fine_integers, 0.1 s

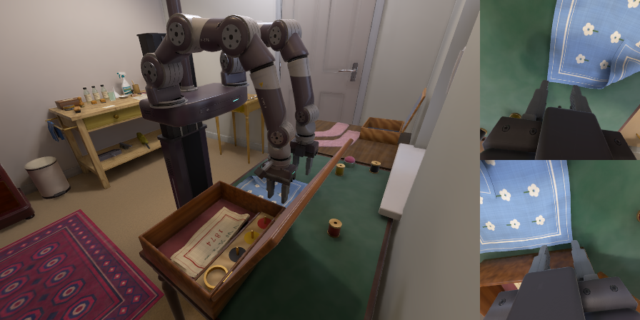R 457 -118 817, -2 0 -100, 100 1 -2, 40. L 457 83 819, 0 0 -100, -100 -2 0, 40. Base. Camera 728 -639 1269, -56 69 -47, 80 60 -6
45741,-11817,81747,-21984,-22307,217,3998,45687,8279,81931,22400,-21989,-56,4049,0,0,0

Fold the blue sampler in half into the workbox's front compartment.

45771,-11804,78036,-21895,-22435,154,3998,45561,8198,78070,22513,-21926,-68,4049,-2,8,0
